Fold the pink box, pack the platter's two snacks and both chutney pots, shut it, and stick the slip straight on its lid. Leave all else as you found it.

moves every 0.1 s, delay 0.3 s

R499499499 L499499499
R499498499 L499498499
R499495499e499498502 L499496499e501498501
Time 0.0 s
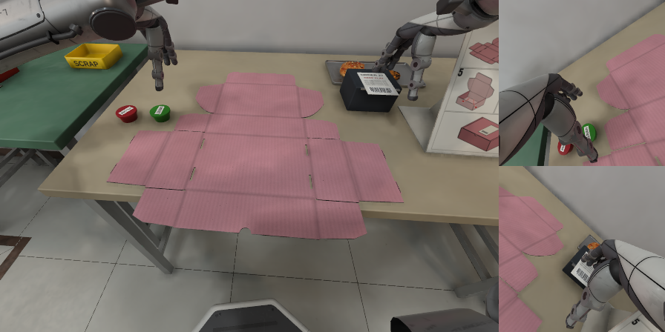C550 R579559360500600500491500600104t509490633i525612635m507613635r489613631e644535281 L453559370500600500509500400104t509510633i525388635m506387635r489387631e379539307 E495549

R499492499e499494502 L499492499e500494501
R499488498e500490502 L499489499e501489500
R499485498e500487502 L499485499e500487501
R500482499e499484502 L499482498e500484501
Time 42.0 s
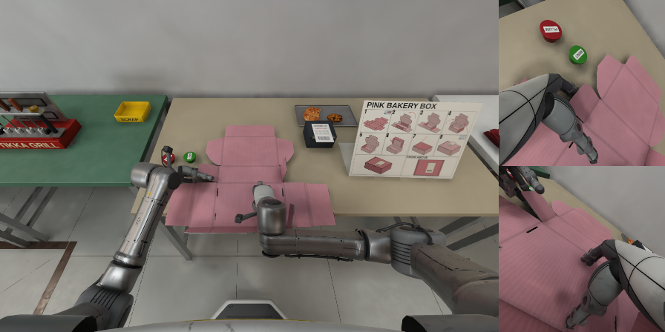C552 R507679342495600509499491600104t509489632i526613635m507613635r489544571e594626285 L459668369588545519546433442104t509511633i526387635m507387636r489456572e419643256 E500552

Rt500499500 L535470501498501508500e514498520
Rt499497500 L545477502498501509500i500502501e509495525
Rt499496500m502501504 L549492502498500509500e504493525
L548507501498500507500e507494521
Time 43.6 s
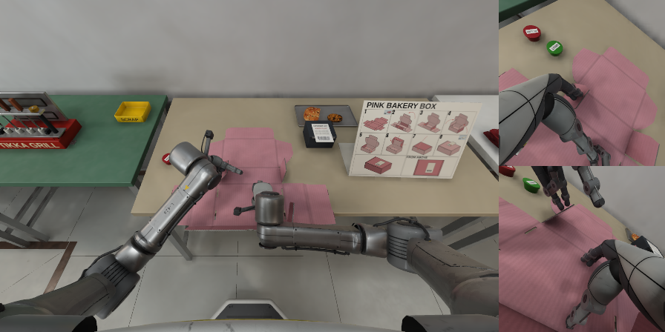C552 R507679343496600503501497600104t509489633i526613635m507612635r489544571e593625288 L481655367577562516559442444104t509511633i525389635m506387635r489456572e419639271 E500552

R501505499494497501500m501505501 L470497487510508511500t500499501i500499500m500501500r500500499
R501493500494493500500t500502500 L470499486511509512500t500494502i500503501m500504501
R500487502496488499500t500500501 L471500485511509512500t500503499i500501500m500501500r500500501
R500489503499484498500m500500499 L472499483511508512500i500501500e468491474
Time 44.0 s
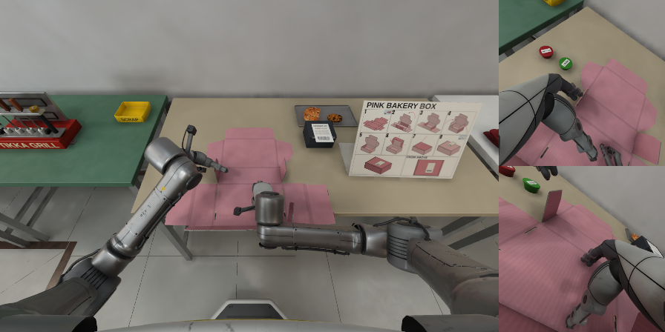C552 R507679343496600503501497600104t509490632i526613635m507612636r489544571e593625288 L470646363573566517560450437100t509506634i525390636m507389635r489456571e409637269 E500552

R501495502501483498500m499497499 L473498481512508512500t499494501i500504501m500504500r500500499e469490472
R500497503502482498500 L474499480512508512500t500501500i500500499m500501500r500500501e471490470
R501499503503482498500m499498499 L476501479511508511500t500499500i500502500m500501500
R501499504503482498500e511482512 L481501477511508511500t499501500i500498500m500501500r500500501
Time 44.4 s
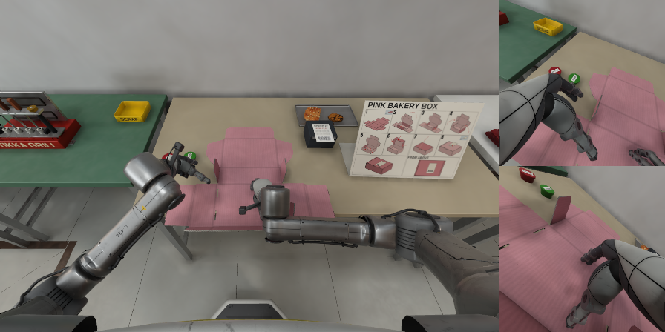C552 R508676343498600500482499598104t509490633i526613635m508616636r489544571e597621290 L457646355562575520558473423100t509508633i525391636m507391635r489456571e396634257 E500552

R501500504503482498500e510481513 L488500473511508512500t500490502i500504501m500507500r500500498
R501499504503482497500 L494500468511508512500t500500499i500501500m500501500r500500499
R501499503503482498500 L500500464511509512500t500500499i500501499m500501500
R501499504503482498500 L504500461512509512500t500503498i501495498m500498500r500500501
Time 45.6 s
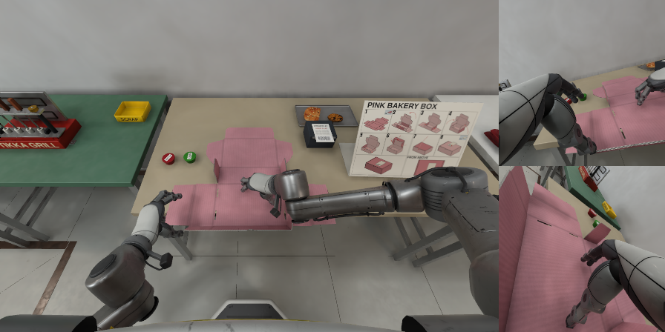C552 R508676350504599516415495553104t509490633i526613635m507613635r489544571e607599305 L448648315529584546521541411089t510501634i525394636m507397636r489456571e383624204 E500552

R501501504503483498500 L508541507507506508500i500503499e539518490
R501505503502484498500 L507544517503503504500i500502500e536522505
R501510503502488498500 L504533518m500501500
R500515501 L501516510t500493501i500504501m500505500r500500498
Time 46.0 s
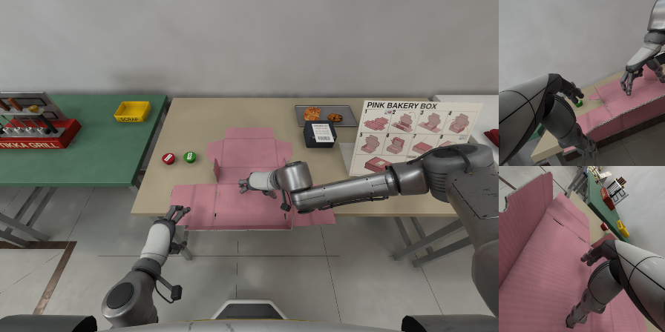C552 R508675352504598521405497531104t509490633i526613635m506613635r489544571e606589312 L451657311522580556504557418084t511498634i525395636m507400636r489457572e393624190 E500552

R500513499500499500500 Lt500501500i500500499m500500499r500500501
R501507498i500499500 Lt500501499i500502499r500500501
Ri501498501 Lt500497500i500501500m500501500r499500500
Lt500502499i500501500m500499500r500500499
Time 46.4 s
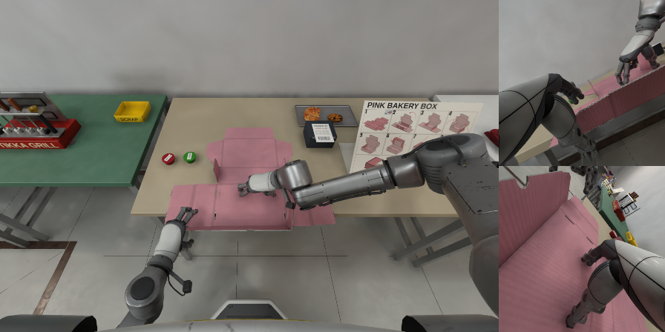C552 R508680353501597525401498514104t509490633i525614634m506613635r489544571e603586315 L453671317521579557500559419078t511495635i525399636m507403636r489457570e405631192 E500552

Ri502497501 Lt500501500i500501500r500500499
Ri502497501m501499501 Lm500498500r500500501
Ri503497501 L500499503r500500501
Ri503496502 L499497520499498499500e492507523
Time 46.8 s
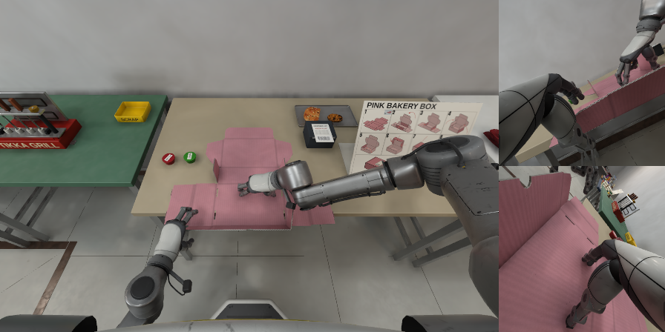C552 R508680354501597525401497513104t509490633i524614634m506613635r489544571e603587315 L453671318521579557500559419079t511496634i525400636m507402635r489457571e404631193 E500552

L499495538497496499500e483511546
L501489546493493498500e478511561
L506483545490489497500e486512565
Rt500501500i502497501 L518483537488487496500e508516560
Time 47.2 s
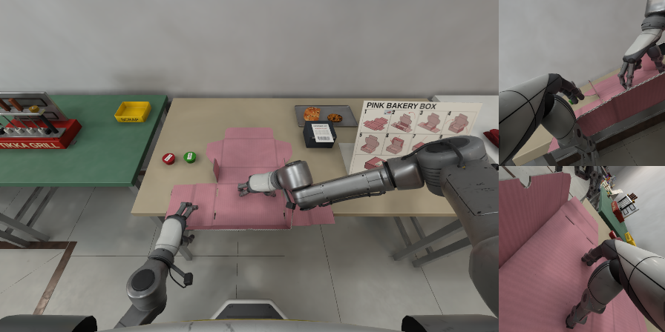C552 R508680354500597525401497513104t509490633i525613635m507613635r489544571e603587315 L453670324521579557502558419081t511498634i525400635m507400635r489457572e403633197 E500552

L531486530488487496500e531521554
R502506498 L540492519487487498500e548521543
L542499508487487500500t500497500e558519532
Rt500503500 L540507495487487501500e555514523
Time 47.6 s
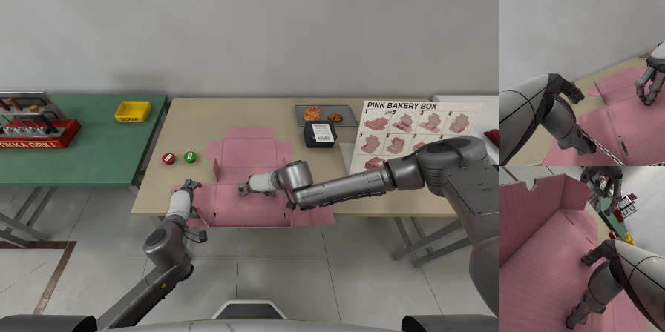C552 R508680354500597525401497514104t509489632i525612635m507612636r489544571e604587314 L458665341517586548518545412083t510500634i525400635m507400635r489457572e400638222 E500552

Rt501505501i503498501 L536512485486488502500e540508522
L527514480488489502500e526503517
R501506498499500498500t501505501 L515513481491492502500e518502506
Rm500499500 L500499496499499501500e500500503
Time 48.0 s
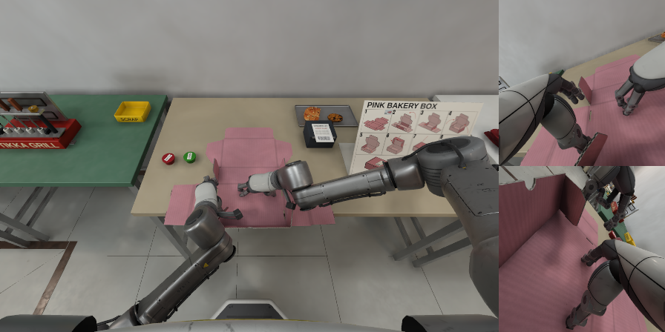C552 R508680353500597525401497514104t509489632i525612635m507613636r489544571e603587314 L474667342510594532535527410080t511497634i525400635m507400635r489457572e420646236 E500552

L488483512507506499500t500501500e479497506
Ri502495502 L477477515510509498500t500502500e464493503
L471478510511510498500e456490496
Ri502494502 L468479502512510497500e451487487
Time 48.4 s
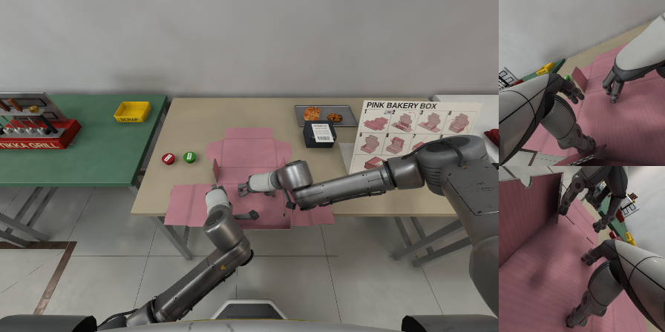C552 R508680354501597525401497513104t509491632i526614634m507614635r489544571e603586315 L478669338506596527540522411080t511496634i525400635m507400635r489457572e426647240 E500552

Rm500498500 L469481496511510498500t500499500i500502500m500502500e450484483
Rm500498500 L482483501507513501500t500495500i500503500r500500499
L496486510502516505500t500499500i500502500r500500499
Ri502494502 L503488515500517507500r501500500
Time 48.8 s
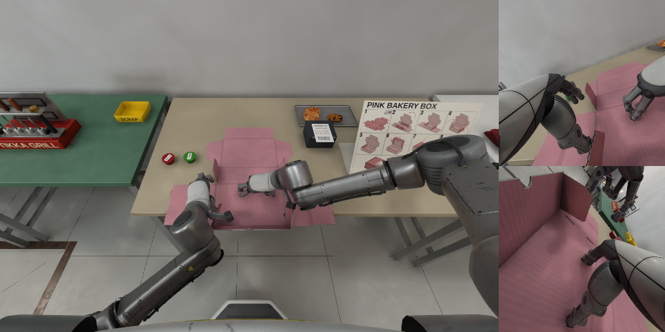C552 R508680353501597525401497513104t509491632i526613635m507613635r489544571e603586315 L467659342514590540528535411081t511498634i525400635m507400635r489457572e409643238 E500552

L504489515500517508500t500492500i500505500m500505500r500500499
Rm500500501 L502490514500517508500t500499500i500502500m500501500r500500501
L502491513500517507500t501497500i500504500m500504500
L501493513500517507500t500498500i500502500e474474532
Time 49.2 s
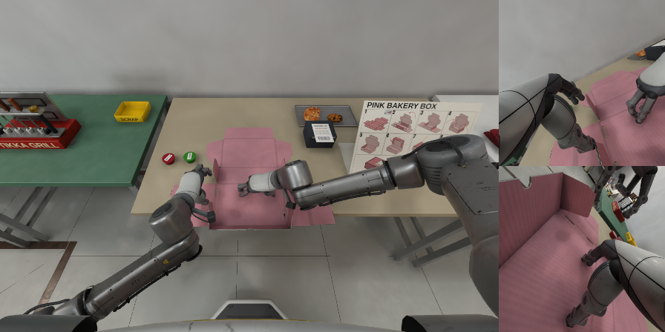C552 R508680353501597524401497513104t509491632i525613635m507612635r489544571e603586315 L465653346517590540503540408077t511496634i525403635m507402635r490457571e394636244 E500552

L501495514500517507500t500488499i500506500m500507499r500500498e475471533
Rm500501500 L501496514500517507500t500499500i500502500m500502500r500500499e478470532
L501497514500517507500t500498500i500504500m500504500e482470531
L501498515500517507500t500499500i500502500m500501501r500500501e484468532
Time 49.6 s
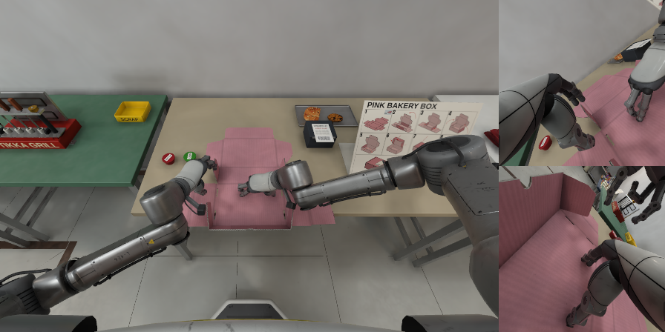C552 R508680353501597525401497513104t509491632i525613635m507612635r489544571e603586315 L466650352515592536475539411068t512491634i525407635m507406635r489457572e383626257 E500552

L502499515500517507500t501489499i500505500m500505500r500500499e487467532
Ri503494502 L502499514500517507500t500499500i500502500m500502500r500500501e489466532
L501499514500517507500t500498500i500504500m500505500
Rm500502500 L501499515500517507500t500496500i500503500m500503500r500500501
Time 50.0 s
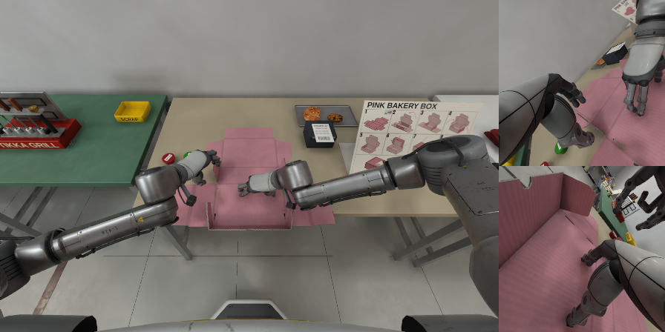C552 R508680353501597525401497513104t509491632i525613635m507612635r489544571e603586314 L466650358514594533449535421059t513486634i525412635m507411635r489457571e374613271 E500552

L501499515500517507500t501486498i500507499m500506499r500500497
L501499515499517508500t500499500i500502500m500501500r500500499
Ri502493502 L502499514499517508500t500501500i500503500m500504500r500500501
L502499514500517507500t499499500i500502500m500502500r500500501
